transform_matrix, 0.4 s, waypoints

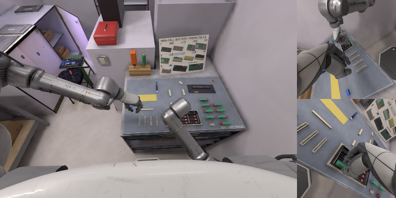R 404 -187 65, -34 -17 -93, 94 -6 -34, 12, tips 16 36 134, 25 64 135, 7 64 135, -11 47 60. L 444 68 147, 0 0 -100, 2 100 0, 12, tips 16 -36 134, 25 -65 135, 6 -65 135, -11 -44 71. Base. Camera 125 -2 751, 55 -2 -84, -4 -100 0
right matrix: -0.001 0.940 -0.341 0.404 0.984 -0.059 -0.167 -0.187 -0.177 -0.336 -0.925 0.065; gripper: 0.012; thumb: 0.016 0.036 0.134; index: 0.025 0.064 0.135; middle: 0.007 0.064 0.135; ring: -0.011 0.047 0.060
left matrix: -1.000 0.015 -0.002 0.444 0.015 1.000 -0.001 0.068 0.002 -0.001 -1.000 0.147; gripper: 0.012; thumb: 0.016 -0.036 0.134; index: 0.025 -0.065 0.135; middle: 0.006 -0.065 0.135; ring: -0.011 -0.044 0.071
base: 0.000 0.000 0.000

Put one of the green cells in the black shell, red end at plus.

right matrix: -0.001 0.940 -0.341 0.404 0.984 -0.059 -0.167 -0.188 -0.177 -0.336 -0.925 0.059; gripper: 0.000; thumb: 0.017 0.049 0.130; index: 0.024 0.058 0.133; middle: 0.006 0.058 0.132
left thumb: 0.016 -0.037 0.133; index: 0.025 -0.064 0.135; ring: -0.011 -0.044 0.070
